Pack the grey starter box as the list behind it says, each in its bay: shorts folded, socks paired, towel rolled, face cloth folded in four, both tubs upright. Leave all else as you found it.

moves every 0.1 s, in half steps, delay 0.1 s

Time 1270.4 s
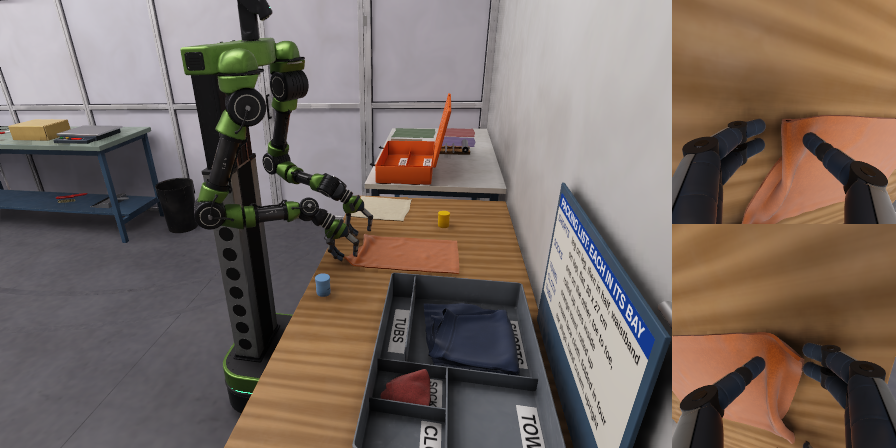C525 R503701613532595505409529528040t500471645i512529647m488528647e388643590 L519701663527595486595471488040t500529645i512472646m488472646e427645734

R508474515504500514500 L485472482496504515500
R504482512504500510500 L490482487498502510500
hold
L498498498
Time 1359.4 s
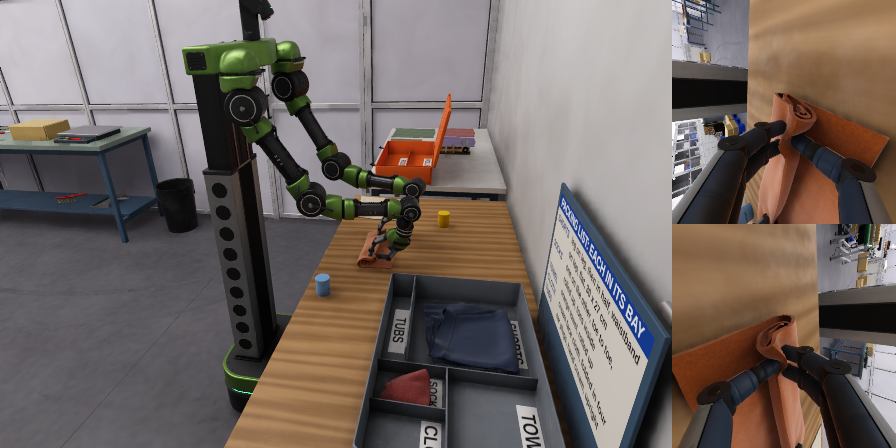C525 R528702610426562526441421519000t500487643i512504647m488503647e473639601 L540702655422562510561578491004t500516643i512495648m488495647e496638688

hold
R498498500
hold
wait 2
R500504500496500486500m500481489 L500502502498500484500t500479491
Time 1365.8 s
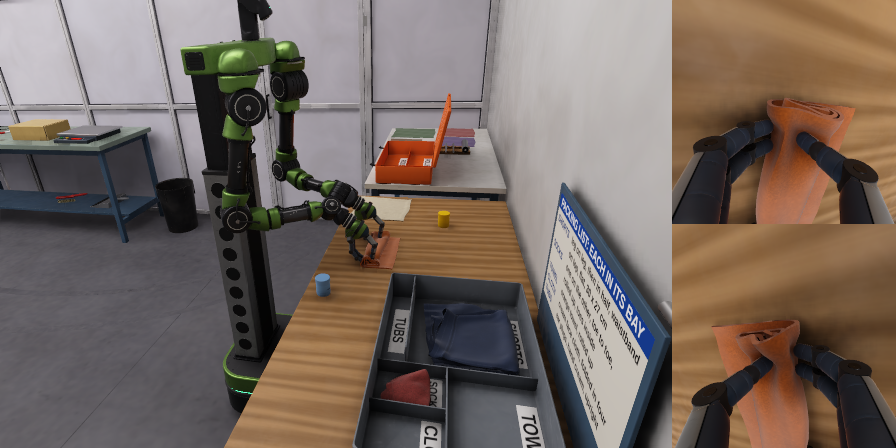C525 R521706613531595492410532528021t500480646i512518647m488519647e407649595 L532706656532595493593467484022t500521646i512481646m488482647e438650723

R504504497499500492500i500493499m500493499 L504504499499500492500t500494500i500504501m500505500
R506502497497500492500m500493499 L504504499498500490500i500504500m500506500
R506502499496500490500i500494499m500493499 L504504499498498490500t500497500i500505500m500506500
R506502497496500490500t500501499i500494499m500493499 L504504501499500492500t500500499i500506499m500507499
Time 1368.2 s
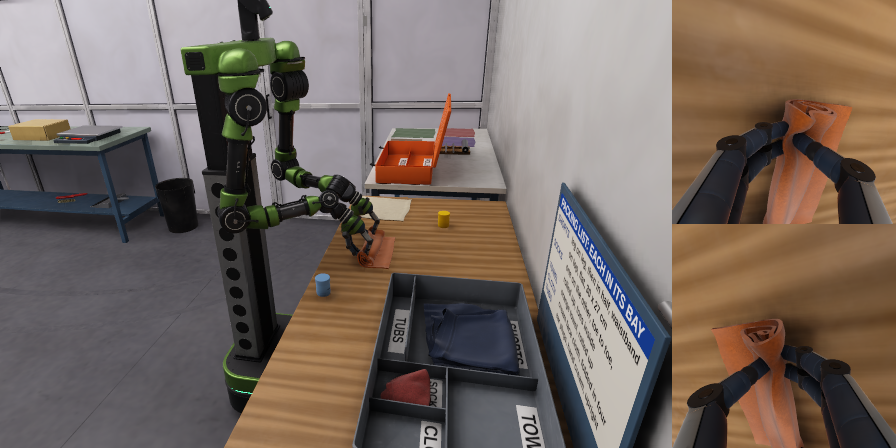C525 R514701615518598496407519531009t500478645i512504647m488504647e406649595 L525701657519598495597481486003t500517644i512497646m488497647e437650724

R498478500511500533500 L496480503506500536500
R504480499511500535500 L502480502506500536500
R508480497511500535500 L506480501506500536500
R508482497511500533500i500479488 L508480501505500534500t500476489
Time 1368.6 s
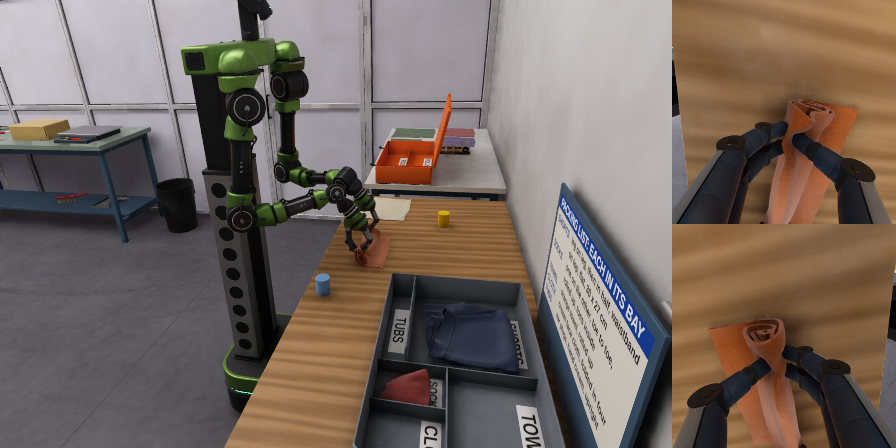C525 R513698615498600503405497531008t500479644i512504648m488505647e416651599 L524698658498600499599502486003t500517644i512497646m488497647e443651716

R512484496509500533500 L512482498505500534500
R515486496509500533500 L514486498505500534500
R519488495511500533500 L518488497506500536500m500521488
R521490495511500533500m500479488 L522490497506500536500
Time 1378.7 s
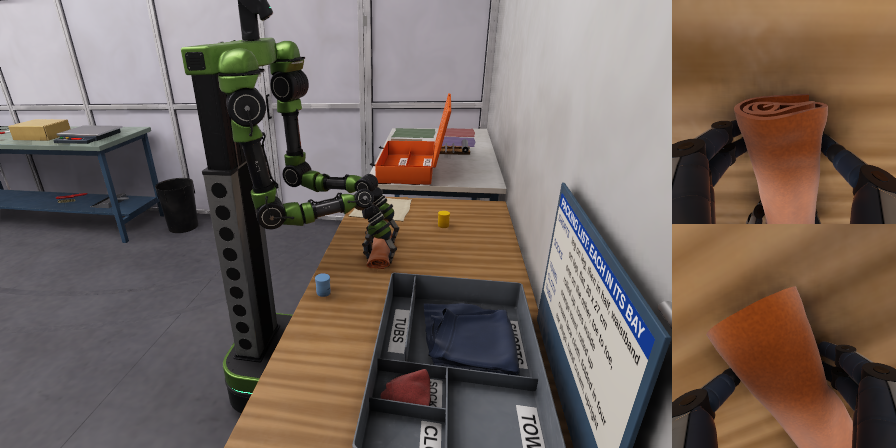C525 R534708616500600500416500555061t500460646i512541647m488537647e436651604 L540708653496599487595500469063t500540646i512459647m488461647e451652709

Rt500511500i500488500m500495500 Lt500489500i500512500m500511500
Rt500505500i500495500m500495500 Lt500495500i500510500m500505500
Rt500504500i500495500m500496500 Lt500496500i500505500m500504500
Rt500503499i500498499m500498499 Li500505500
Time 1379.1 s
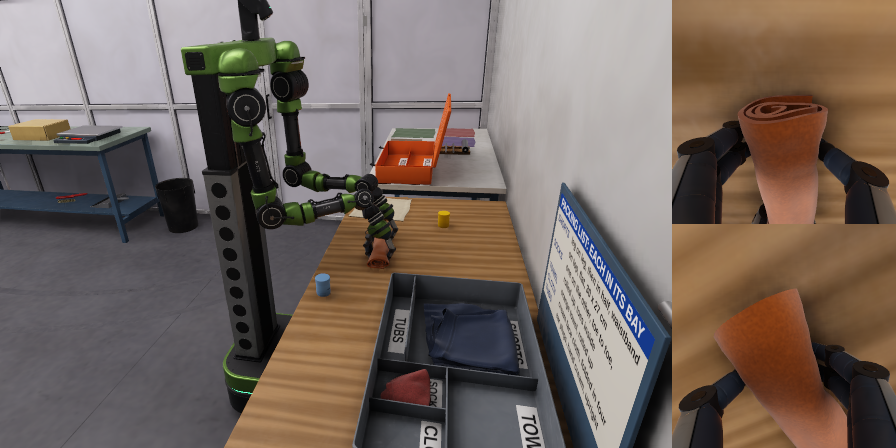C525 R534708616500600500416500555045t500469646i512533647m488530647e436651604 L540708653496599487595500469045t500531646i512468647m488470647e452652709

Rt500507498i500495499m500496499 Lt500494499i500503499m500504499
Rt500511497i500492498m500493498 Lt500491497i500507498m500507498
Rt500511498i500492499m500492499 Lt500490497i500507498m500508498
Lt500495499i500505500m500505500
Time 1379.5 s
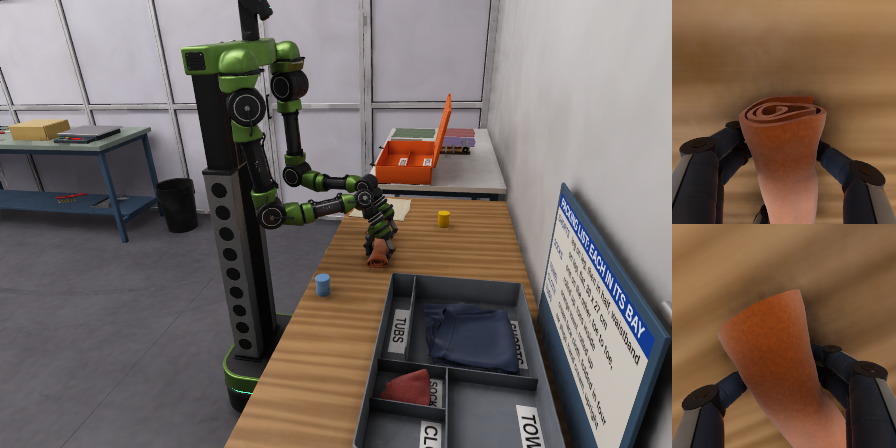C525 R534709615500600500416500555031t500478644i512527646m488526645e435651604 L540708653496599487595500469032t500523644i512473645m488476646e451652709

Rt500503500 Lt500499500i500501500m500502500
Lt500501501i500500501
Rt500499501m500499501
Rt500499501i500500501 Lm500501500
Rt500498501 Li500499500
Rm500499500 Lt500500501
hold
Lm500501500
hold
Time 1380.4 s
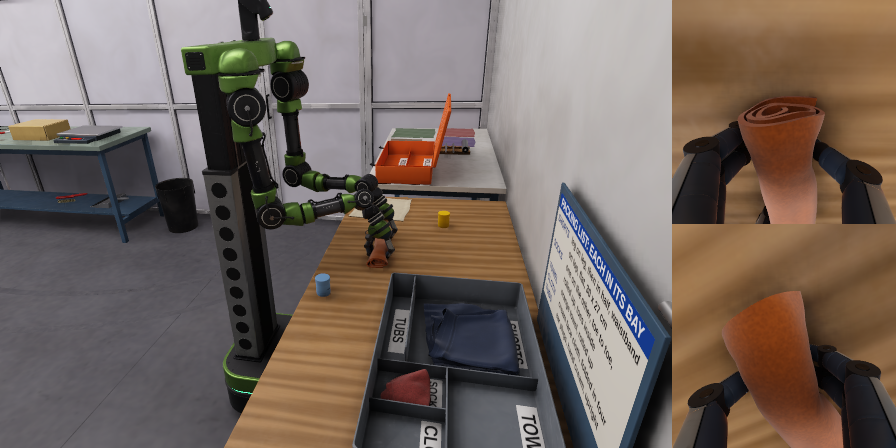C525 R534708616500600500416500555029t500478645i512525646m488524646e435651604 L540708653496599487595500469033t500524646i512473646m488476646e451652709

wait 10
R498498500
hold
hold
hold
hold
hold
R500488498 L500488500
R500476498 L500476498
R502458498 L502460498
R502446498 L502448498
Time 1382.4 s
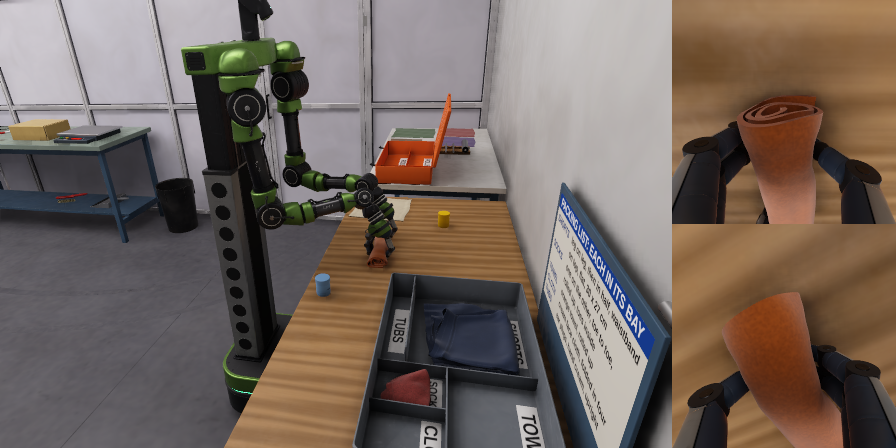C525 R534706615500600500416500555029t500478645i512524646m488523646e435651604 L540706653496599487595500469033t500524646i512473646m488476646e452652709

R505432495 L503436495
R509426493 L507430493
R520430485500498500500 L516430485
R531438475500496498500 L525436476500498500500
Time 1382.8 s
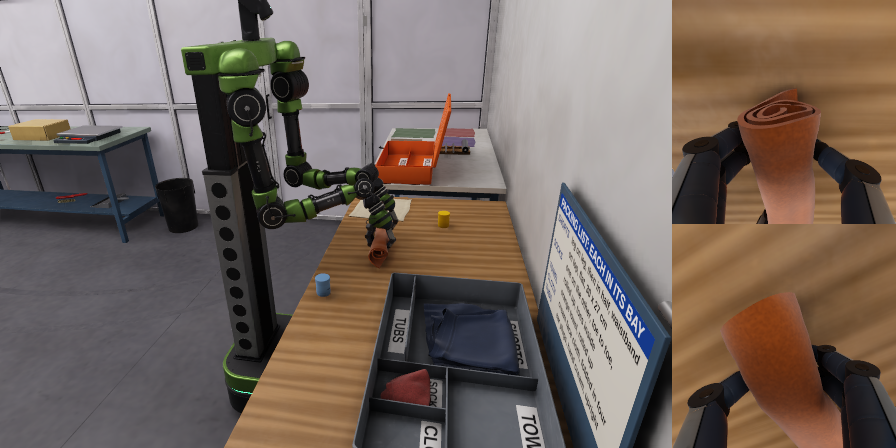C525 R535694614500600500416500555028t500478645i512524646m488523646e438651604 L542695652496599487595500469033t500524646i512473646m488477646e454652708

R543450463500496498500 L537448466500498498500
R550462456500496498500 L544460459500496498500
R553468453499496496500 L547466454499496496500
R555468451497496496500 L547468452499494496500
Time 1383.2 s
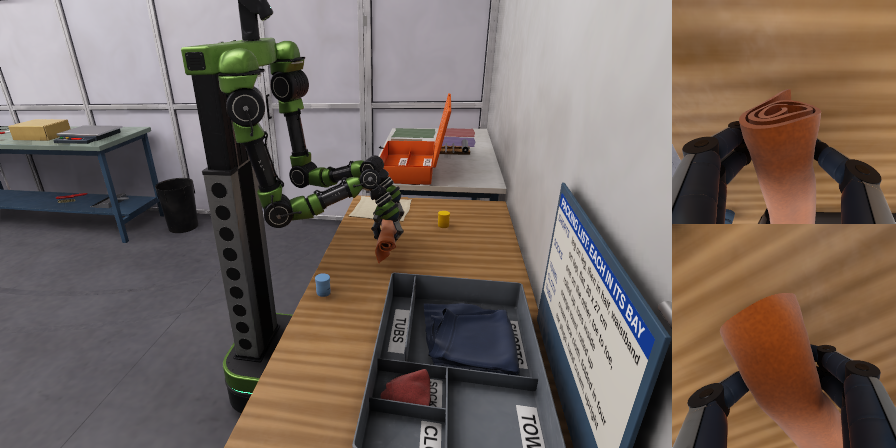C525 R543686608501600500415501553028t500478645i512524646m488523646e446650604 L549686645497599486596499471033t500524646i512473646m488477646e463651702

R553468453497494496500 L547468452
R553468453499494496500 L547468452499494496500
R553468453 L547468454
R553468453499496496500 L547468454499494496500
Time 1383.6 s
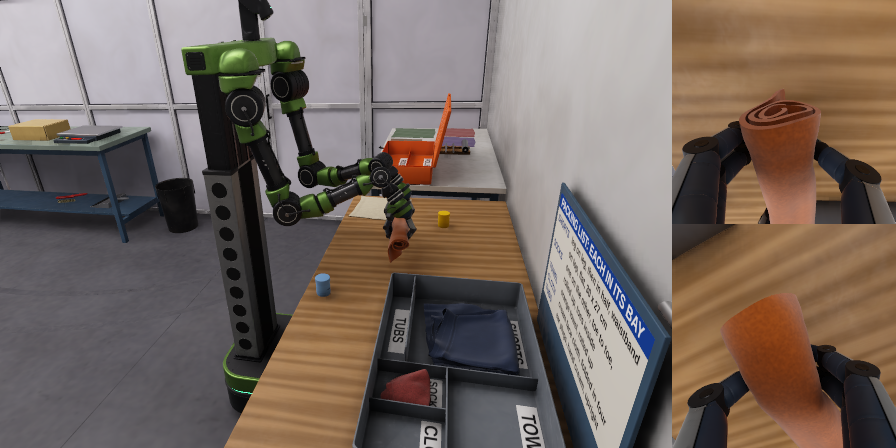C525 R554681599503600500413503550028t500478645i512524646m488523646e454648603 L558681637500599486596497474033t500524646i512473646m488477646e473648695

R553468453499496496500 L547468454499496496500
R553470453499494496500 L549468454499494496500
R555468453499494496500 L549468452499494496500
R555468453499496494500 L549468452499494496500
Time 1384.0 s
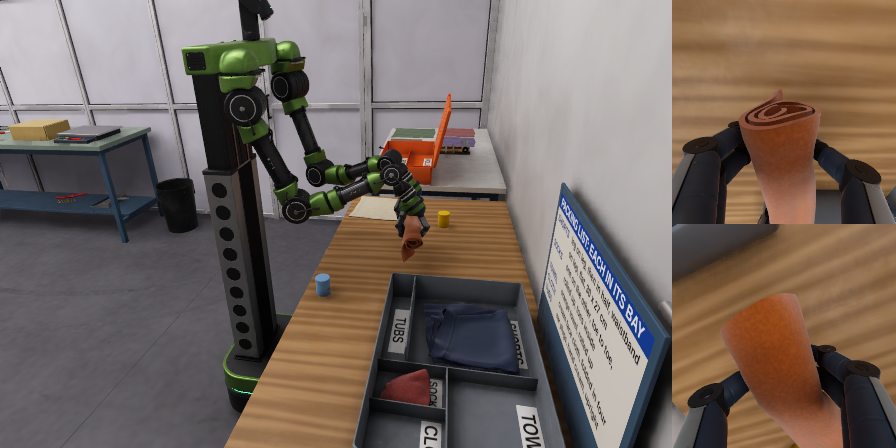C525 R564675591505600500412504547028t500478645i512524646m488523646e464644601 L567675628502599486597495477033t500524646i512473646m488477646e482644687

R553468451499496494500 L547468452499496496500
R551470453499496496500 L547468454499496496500
R550470456499496496500 L544470457499496496500
R545472463499496496500 L539472462499496496500
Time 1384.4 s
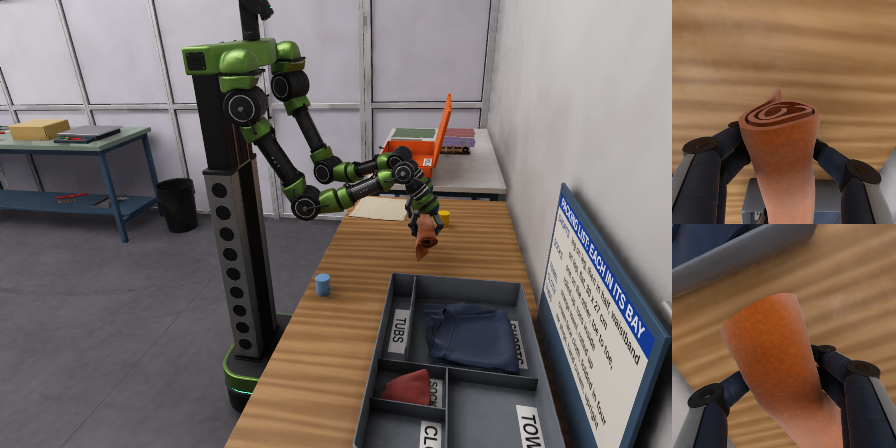C525 R574670582507600500411507545028t500478645i512524646m488523646e472640597 L576670620504599486598493480033t500524646i512473646m488477646e490638680

R536478468 L532478471499496496500
R525482478498496498500 L523482478
R514488488 L512488488
hold
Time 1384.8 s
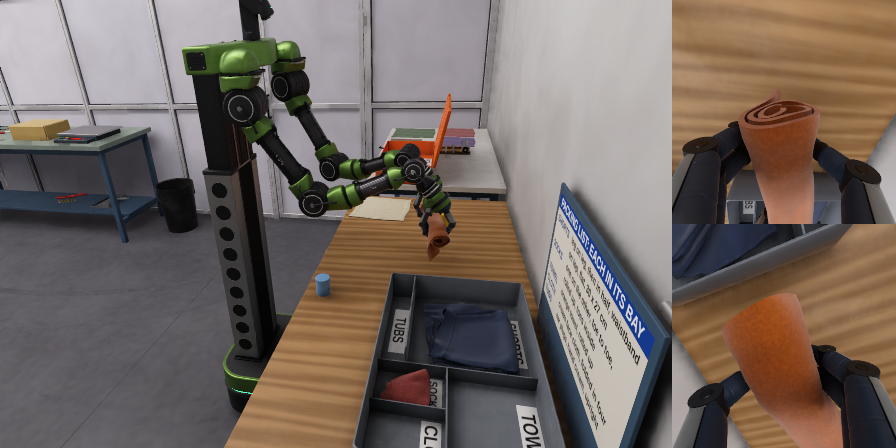C525 R580667577509600500410508543028t500478645i512524646m488523646e477637595 L582666614506599486598492482033t500524646i512473646m488477646e495635676

R500496500500500498500
hold
hold
hold
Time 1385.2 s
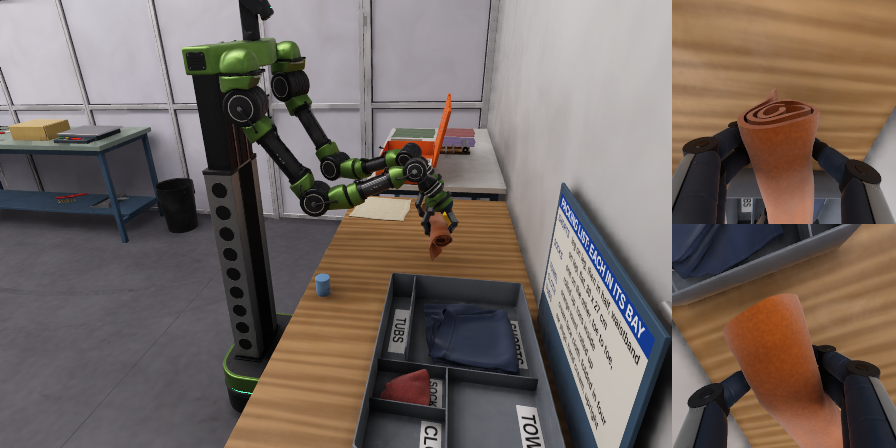C525 R581666576509600499410509543028t500478645i512524646m488523646e477637595 L582666614506599486598491482033t500524646i512473646m488477646e495634676

hold
hold
hold
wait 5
B501498500
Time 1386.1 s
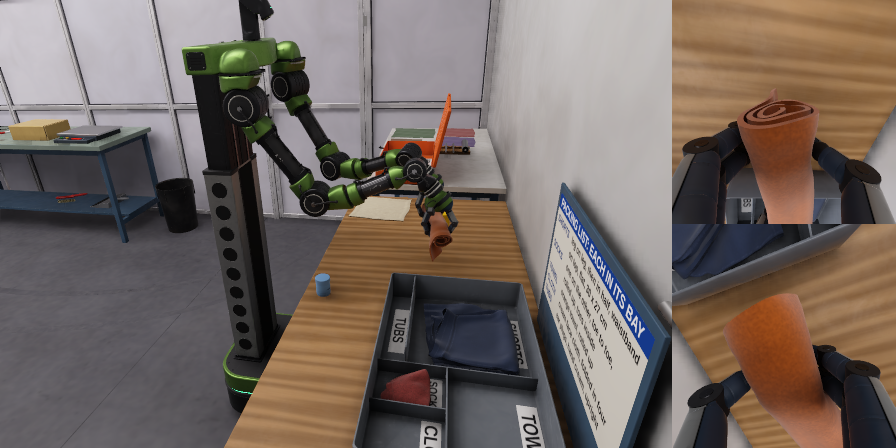C525 R581666576509600499410509543028t500478645i512524646m488523646e477637595 L582666614506599486598491482033t500524646i512473646m488477646e495635676

B503492498
R498500500 B506485497
B508478496
B511471494
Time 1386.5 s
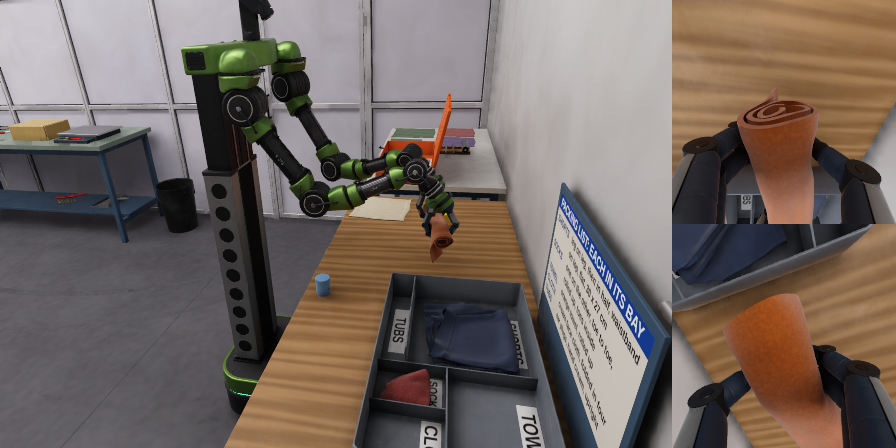C525 R581666570509600499410509543028t500478645i512524646m488523646e478637588 L583666607506599486598491481033t500524646i512473646m488477646e496634669

B514464493
B516459492
B518454491
B520449490
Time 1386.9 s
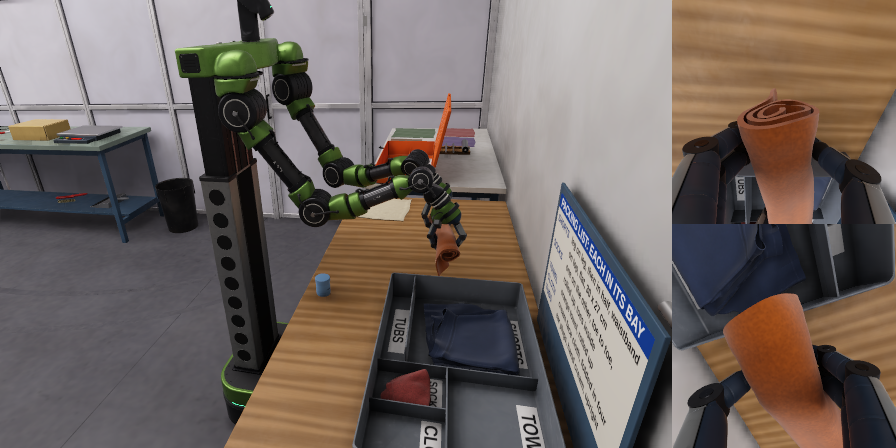C525 R582666546509600499411509546028t500478645i512524646m488523646e479637568 L584666584506599486597491479033t500524646i512473646m488477646e499634648

B521444489
B522441488
R495498497 B524438488
B525436488
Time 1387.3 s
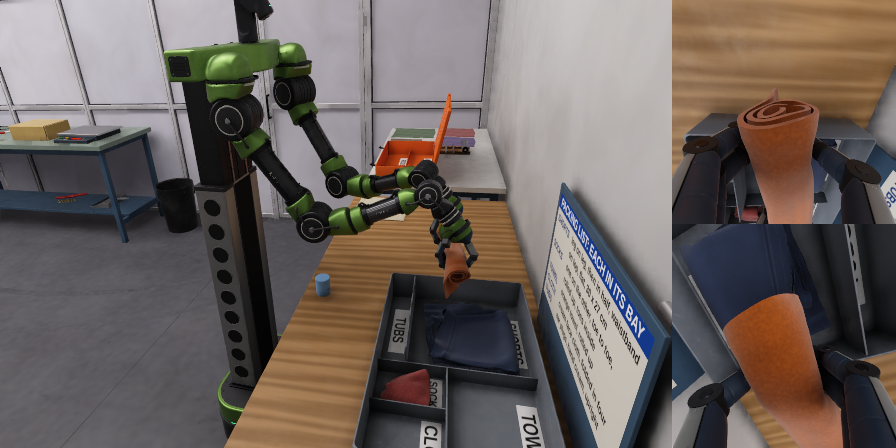C525 R581666513509600499413509549028t500478645i512524646m488523646e479637539 L585666551505599485597491475033t500524646i512473646m488477646e502635618

B525434487
B525434487
B525434487
B525435487
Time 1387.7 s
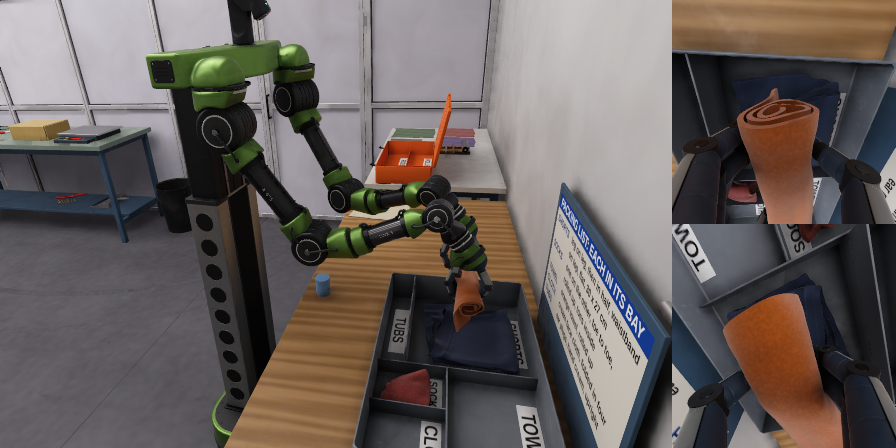C525 R579666476509600498415509552028t500478645i512524646m488523646e478637506 L584666513505599485595491472033t500524646i512473646m488477646e504635584

B524436487
B523439488
B522443489
B521447490
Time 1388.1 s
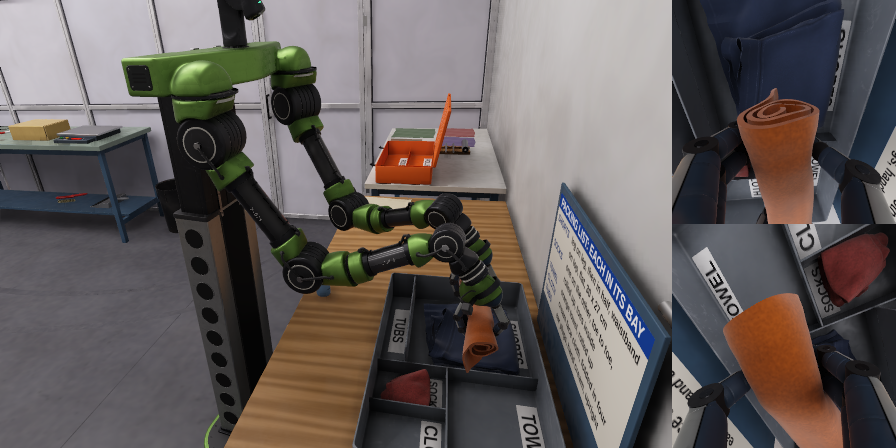C525 R576667441509600498417509555028t500478645i512524646m488523646e476637475 L582666478504599486594491468033t500524646i512473646m488477646e505635553

B519451490
B517455491
B515461493
B513468494
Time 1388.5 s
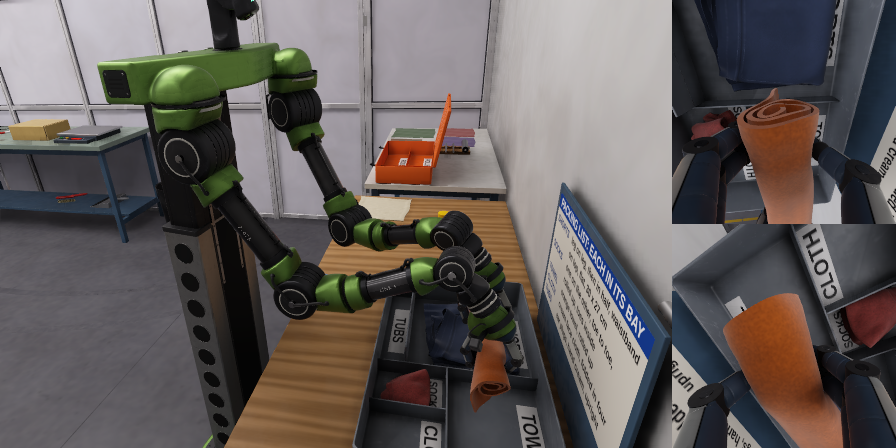C525 R573667416509600498419509557028t500478645i512524646m488523646e474637453 L580666453504599485593491466033t500524646i512473646m488477646e505635529

B510474495
B507481496
B504488498
hold
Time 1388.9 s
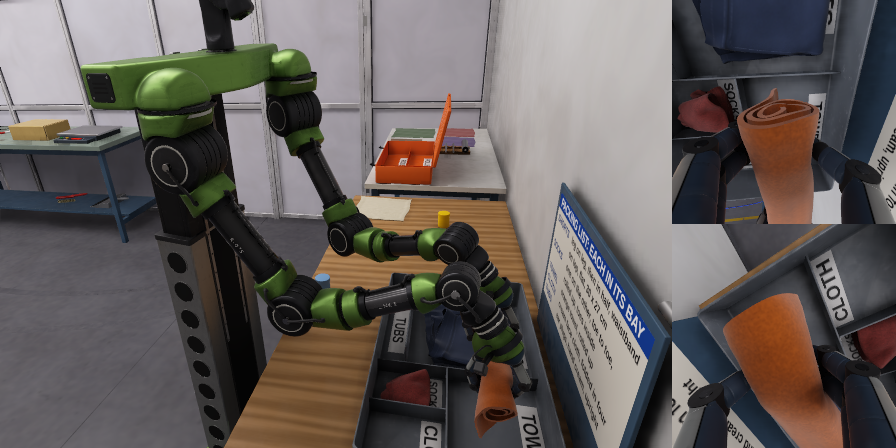C525 R571667405509600498419509558028t500478645i512524646m488523646e473637443 L579666441504599485593491464033t500524646i512473646m488477646e504635519

hold
hold
hold
hold
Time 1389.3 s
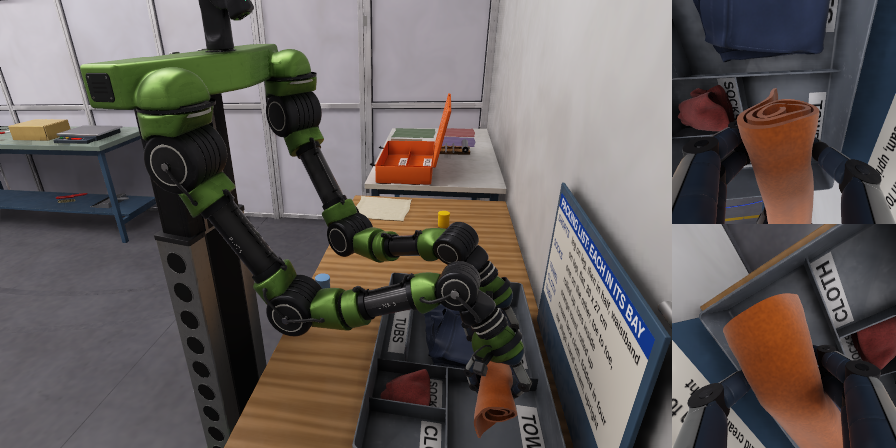C525 R571666405509600498419509558028t500478645i512524646m488523646e472637442 L579666442504599485593491464033t500524646i512473646m488477646e504635519

hold
hold
hold
hold
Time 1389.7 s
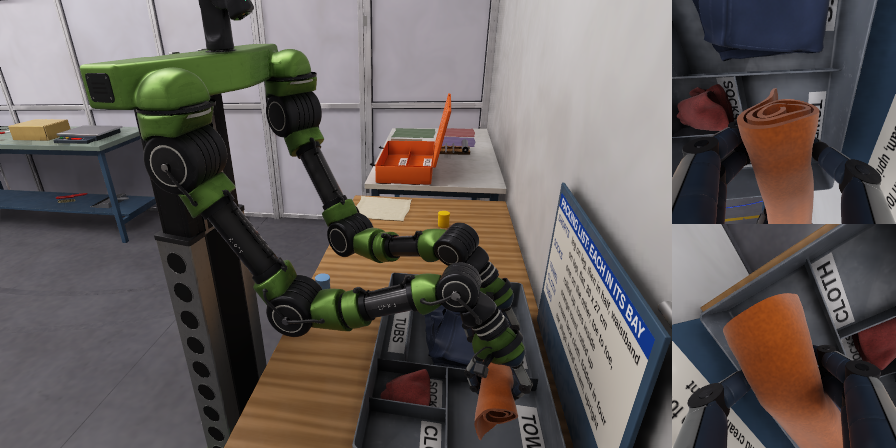C525 R571666405509600498419509558028t500478645i512524646m488523646e473637442 L579666442504599485593491464033t500524646i512473646m488477646e504635519

hold
hold
hold
R502504500 L502504500
R506512497 L506512497
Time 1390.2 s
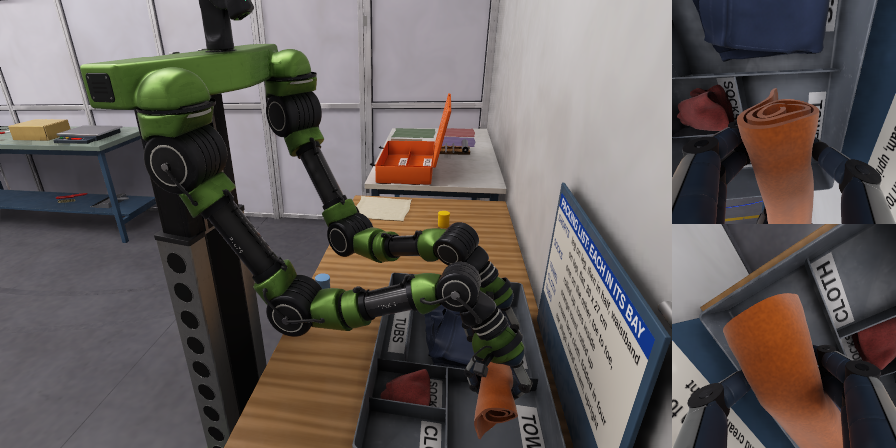C525 R571666405509600498419509558028t500478645i512524646m488523646e473637442 L579666442504599485593491464033t500524646i512473646m488477646e504634519

R509522493500500498500 L511522494500500498500
R515530490 L515528490
R518536487499502496500 L518536487499502496500
R520540487 L520540485
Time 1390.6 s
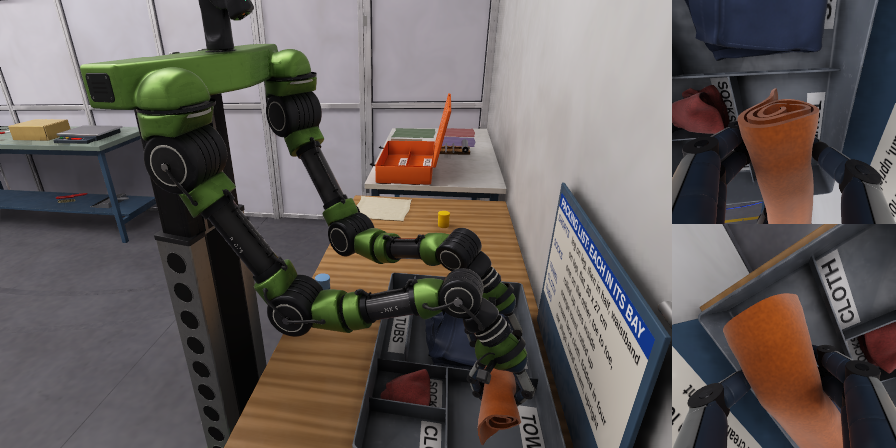C525 R573671403510600498419509558028t500478645i512524646m488523646e474636442 L581670440504599485593491464033t500524646i512473646m488477646e506633518

R520542485 L522544486
R520542485499502496500 L522544486497500496500
R520544485 L522544486
R518546487497500496500 L520546487497502496500
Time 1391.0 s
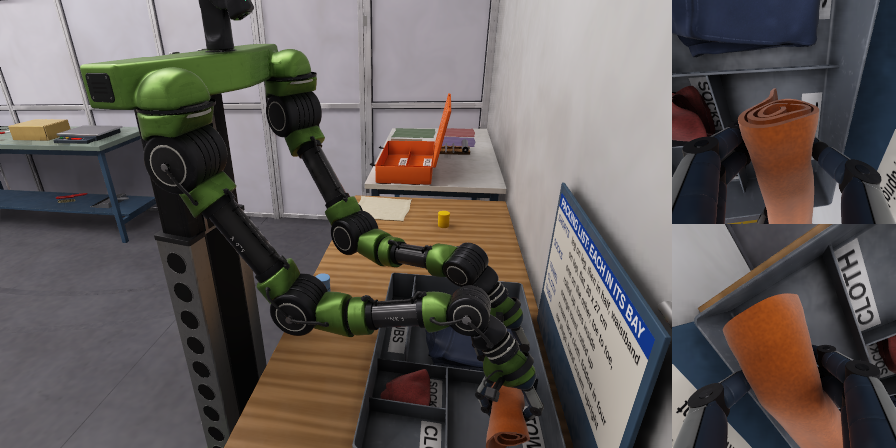C525 R577679400511599497420511559028t500478645i512524646m488523646e476635440 L586678437506599485592489464033t500524646i512473646m488477646e508631516

R515546492497500496500 L515546492
R509548495 L509548495
R504550499499500496500 L504550499499500496500
R500552500 L500552502
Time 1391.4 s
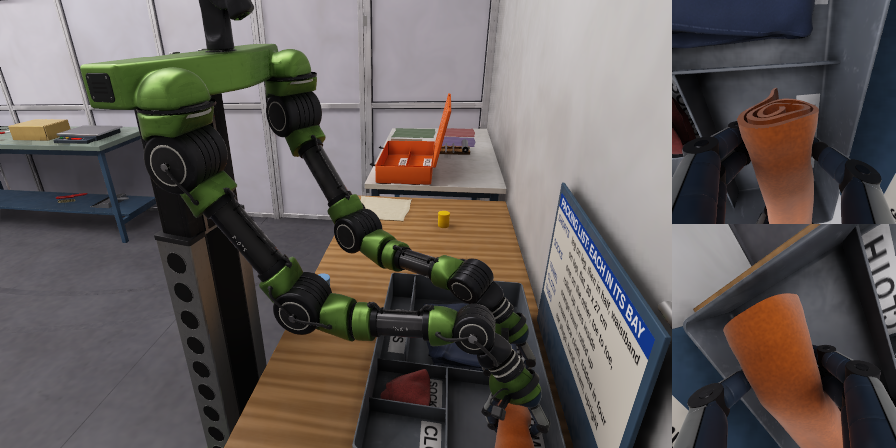C525 R580688398513599497420512559028t500478645i512524646m488523646e477633440 L589687435507599484592488463033t500524646i512473646m488477646e510629514

R490550504500500500500 L492550503500500498500
R483548505500500502500 L485548506500500502500
R477546508501500506500 L477546508501500506500
R473544508501500508500 L473544508501500508500
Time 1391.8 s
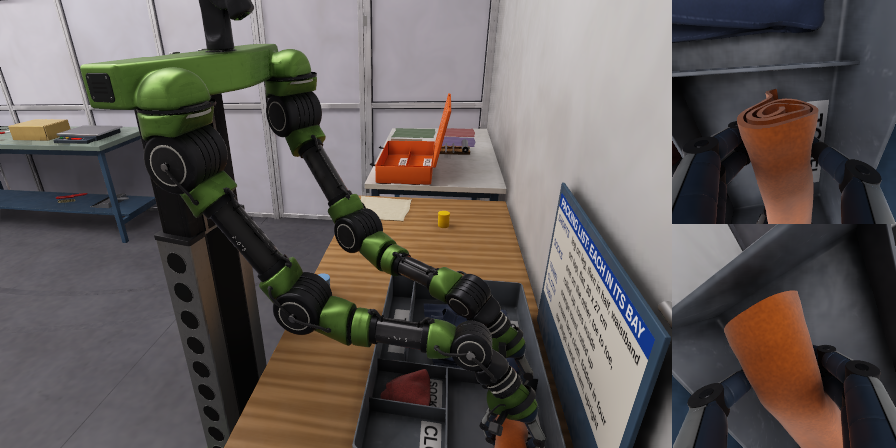C525 R579697399512599497420512559028t500478645i512524646m488523646e476634440 L587697435507599484592488463033t500524646i512473646m488477646e509629514

R473538508501500508500 L471540509502500510500
R473534508502500510500 L473534508502500510500
R479526505502500510500 L477528508502500510500
R483518505501500508500 L483520505501500508500
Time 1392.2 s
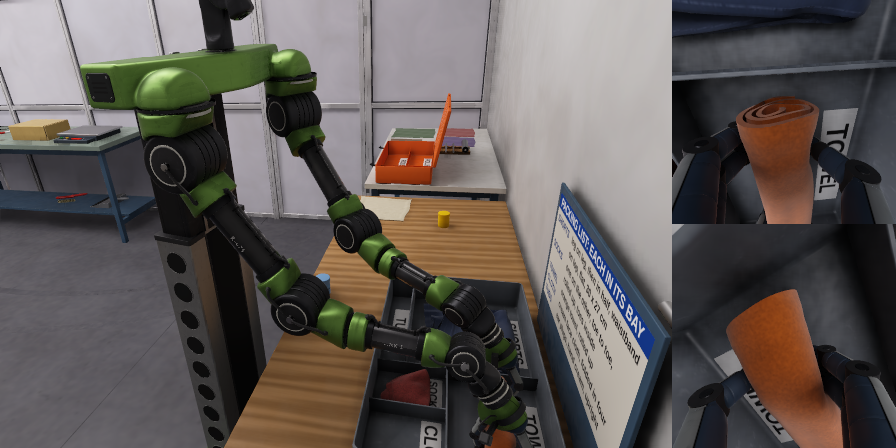C525 R574705400507600498420507559028t500478645i512524646m488523646e476635440 L583704437501599485593494463033t500524646i512473646m488477646e509629514

R488510504
hold
L496500503
hold
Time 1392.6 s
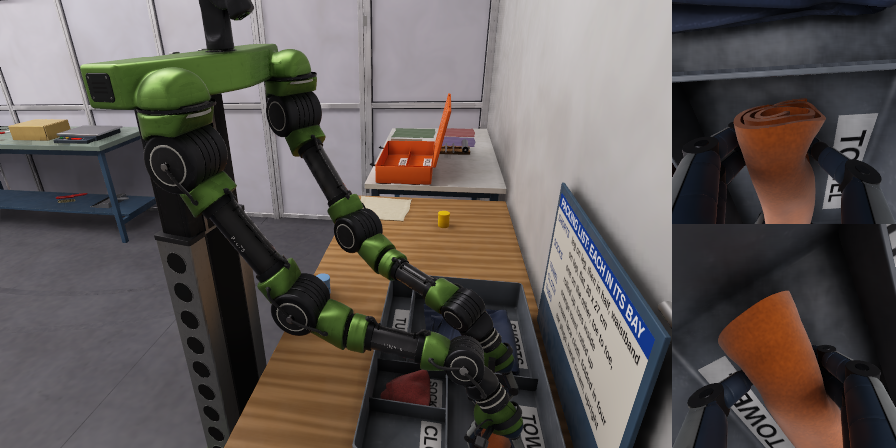C525 R572707400504600498420504559029t500478645i512524646m488523646e475635440 L581706437498599486593496463033t500524646i512473646m488477646e509629514

hold
Rt500496501i500504501m500504501 Lt500503500i500497501m500497501
Rt500480504i500519503m500519503 Lt500519503i500483503m500481503
Rt500463502i500533501m500534501 Lt500534501i500471501m500466501
Rt500463500i500532500m500536499 Lt500538499i500469499m500464499
Rt500465495i500533496m500532496 Lt500527497i500470497m500473497
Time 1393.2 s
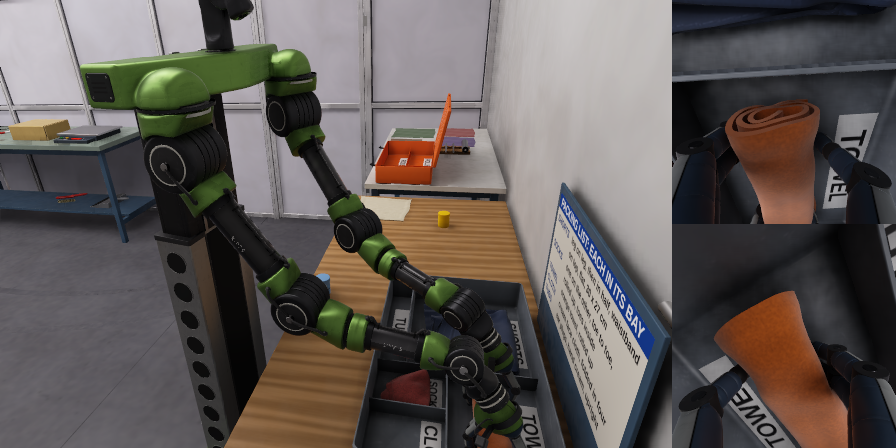C525 R572706400504600498420504559084t500448648i512548649m488551649e476634440 L581706437498599486593496463086t500553648i512452648m488449649e509629513

Rt500478495i500528495 Li500472496m500485498
Rt500492498i500522494m500507499 Li500479496
Rt500501500i500505498m500500501 Li500494499
Ri500495502m500498501 Li500505501
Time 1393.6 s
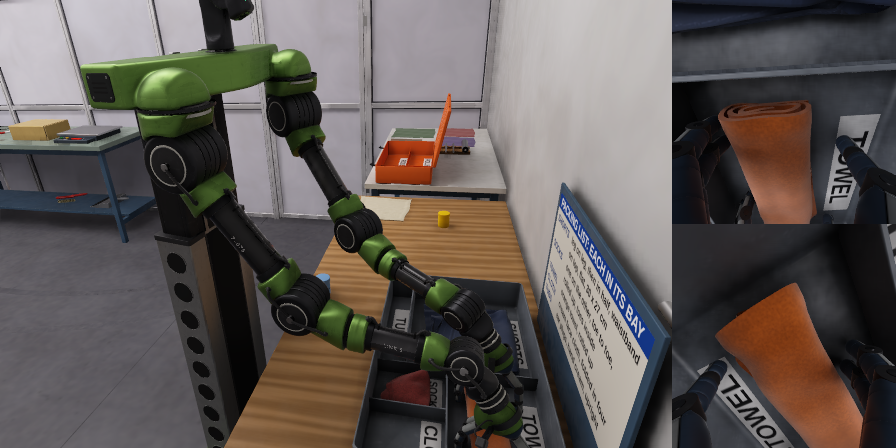C525 R572707400504600498420504559124t500430644i512575644m488568646e475635440 L581706437498599486593496463120t500567645i512425644m488434647e509629514

Rt500503501i500492503 Li500508502
Ri500494502 Li500506502
hold
hold
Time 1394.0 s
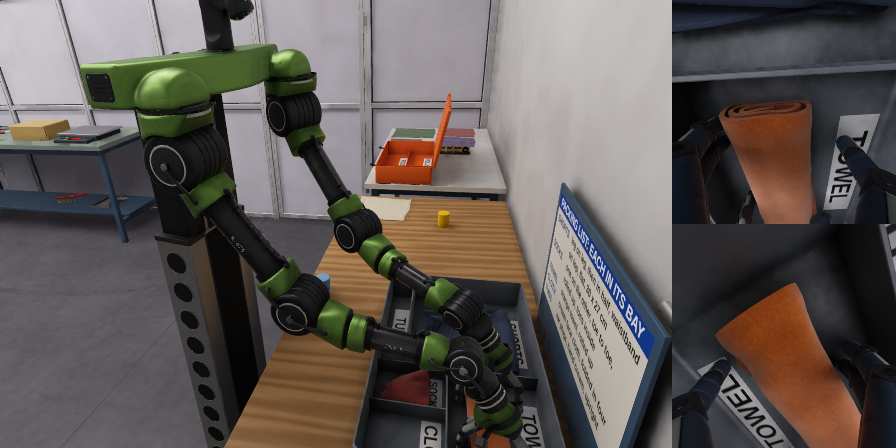C525 R572707400504600498420504559117t500433645i512567646m488566647e475635440 L581706437498599486593496463116t500567645i512433647m488434647e509629514

Li500501500
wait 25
L499498504
hold
hold
hold
R498486502 L498486502
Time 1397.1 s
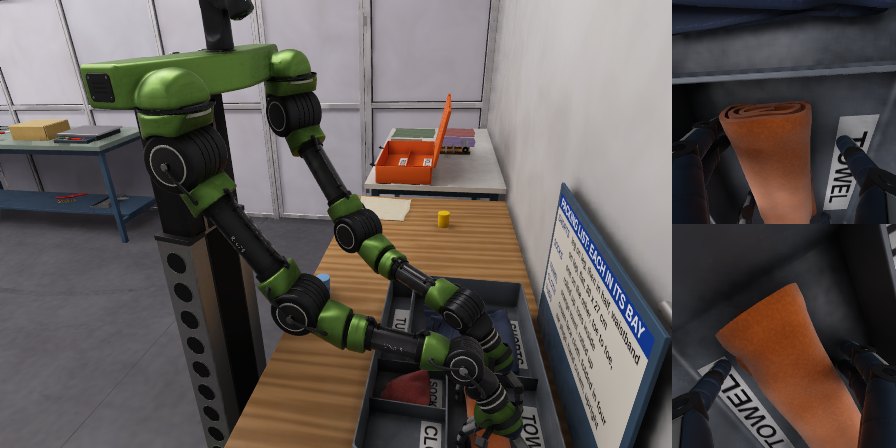C525 R572707400504600498420504559116t500433645i512566646m488566647e475635440 L581706437498599486593496463116t500567645i512434647m488434647e509629514

R498472502 L496472503
R498454502 L496454503
R498442502 L496442503
R498430502 L498428502
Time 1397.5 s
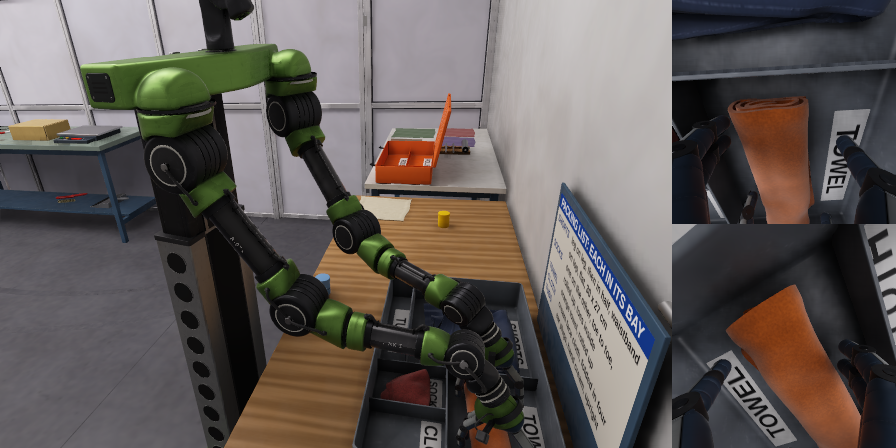C525 R572700400504600498420505559116t500433645i512566646m488566647e474635440 L581700437499599486593496463116t500567645i512434647m488434647e508631515

R498422502 L500422500
R498418502 L498418502
R498416502 L498418502
R498420502 L498422502
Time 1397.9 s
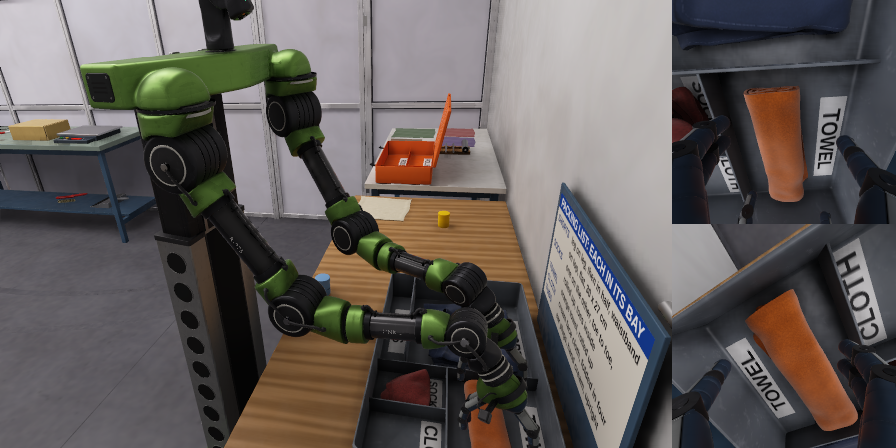C525 R572686400504600498420505559116t500433645i512566646m488566647e474636441 L581686437499599486593496463116t500567645i512434647m488434647e507632516

R498428502 L498430500
R498444502 L498442502
R498458500 L498456502
R498474500 L498474502
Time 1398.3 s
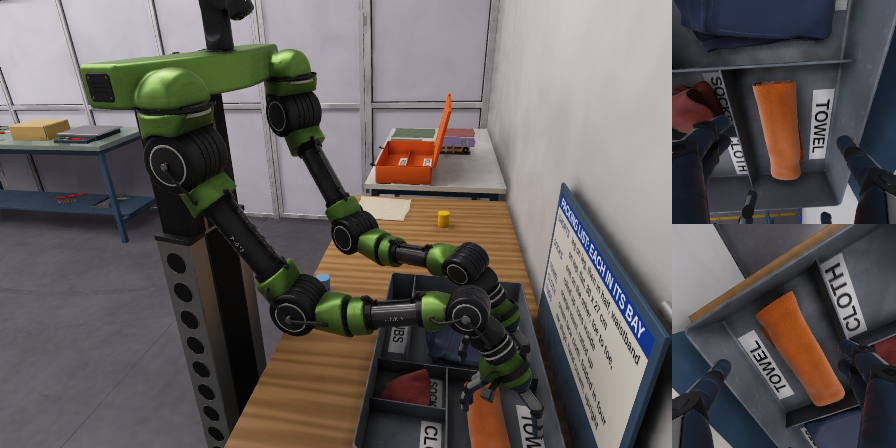C525 R572675400504600498420504559116t500433645i512566646m488566647e475635440 L581675437498599486593496463116t500567645i512434647m488434647e507631516

hold
hold
hold
R490498512t500505500i500495500m500496500 L492498511t500495500i500504500m500504500
R481498521t500512500i500488500m500489500 L483498523t500488500i500512500m500512500
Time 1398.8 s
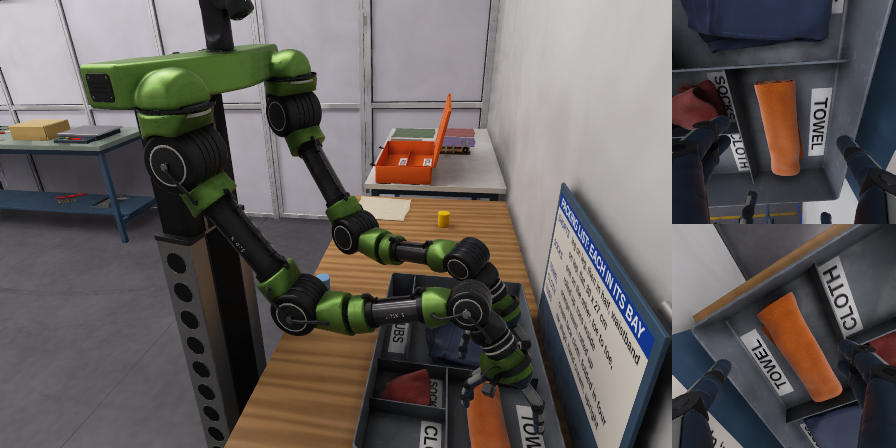C525 R572674400504600498420504559116t500433645i512566646m488566647e475635440 L581674437498599486593496463116t500567645i512434647m488434647e507631516

R467498536500498498500t500512500i500488500m500489500 L472498539502498498500t500488500i500512500
R457496547t500512500i500488500m500489500 L463496550t500488500i500512500m500511500
R446496557500496498500t500512500i500488500m500489500 L455496562501498496500t500488500i500512500m500511500
R441496564500496498500t500512500i500488500m500489500 L450496569501496496500t500488500i500512500m500512500
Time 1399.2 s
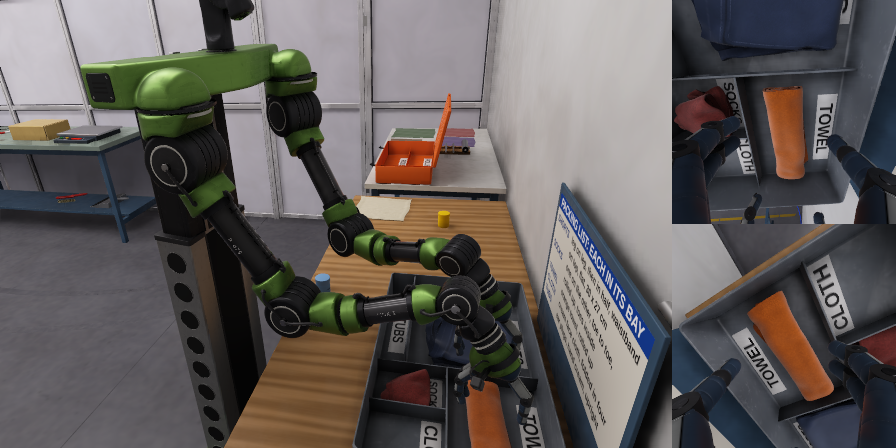C525 R567674407505600498419505559089t500447645i512552646m488554647e468640444 L576673444500599486593495464089t500553645i512448647m488447647e502637522

R438496566500496498500t500512500i500488500m500489500 L448498571t500488500i500512500m500511500
R438498566t500512500i500488500m500489500 L446498571504496497500t500488500i500512500m500512500
R438498566500498498500t500512500i500488500m500488500 L446498571504498497500t500488500i500512500m500512500
R438498566500496498500t500512500i500488500m500488500 L446498571504498497500t500488500i500512500m500512500
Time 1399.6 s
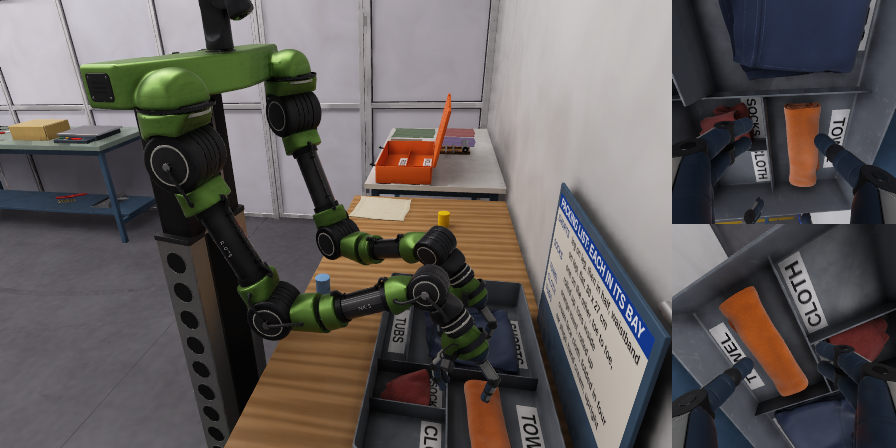C525 R556673418507600498418507557061t500461646i512538647m488541647e456646450 L567673456502599487594493466060t500538646i512462647m488460647e492645532

R438496566500496498500t500512500i500488500m500488500 L448498571502498498500t500488500i500512500m500512500
R438496566500496498500t500505500i500495500m500489500 L448498571502496498500t500497500i500502500m500502500
R437498564498496498500t500505500i500495500m500494500 L446498571501496496500t500489497i500509498m500509498
R435498565498496498500t500501500i500499500m500499500 L446498571t500499500i500501500m500502500
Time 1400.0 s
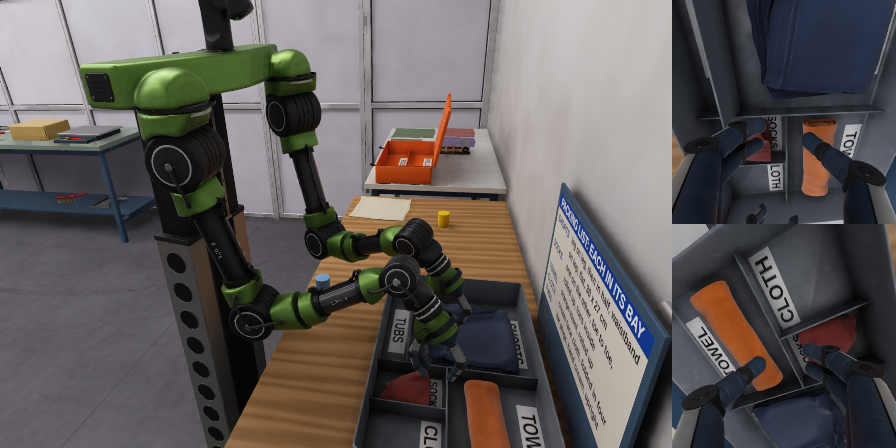C525 R545673430509600497417509555037t500473646i512527647m488527647e444650455 L558673469505599488594492467039t500528646i512472647m488471647e483649543

R436498567500496498500t500506499i500496499m500498499 L446498571504498497500t500490497i500508498m500508498
R438498566500496498500t500501500i500498500m500498500 L448498571504498497500t500502502i500501501m500502501
R437498564500496498500t500504499i500497499m500496499 L448498571503496495500t500496499i500504499m500504499
R437496564500496498500t500499500i500499500m500499500 L446498571t500504502i500499501m500499501
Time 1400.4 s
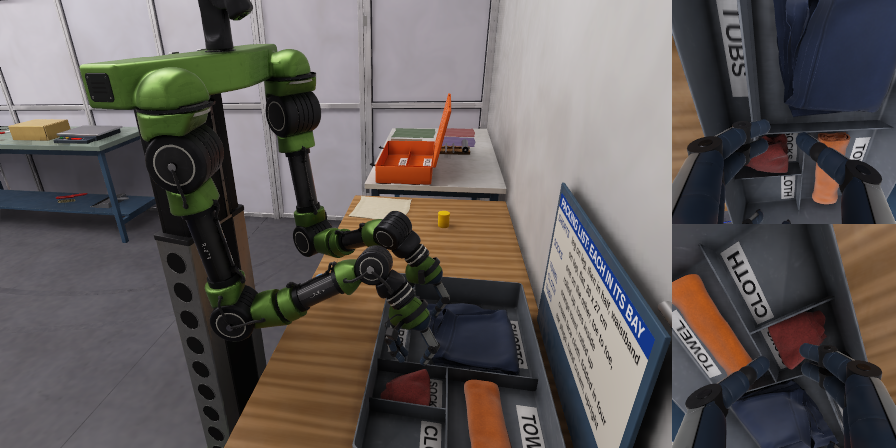C525 R534673441511599496416511553031t500476645i512524646m488525647e431652458 L549672482507599490594490469028t500522645i512477646m488477646e473652554

R437496564 L446498571502496498500
R438496566500496498500i500500501 L446498571502498498500t500503501i500498501m500499501
R437498564500496498500 L446498571503498495500
R439498564500496498500 L448498569503498495500
